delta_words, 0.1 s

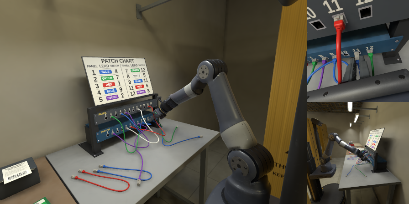R -25 353 1008, -61 66 44, 59 0 81, 10. Base. Camera 1298, -1 22 97, 100 3 0

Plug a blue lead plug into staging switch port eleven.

R right 1 down 4 away 2 tipaway 0 close 10 B500500500
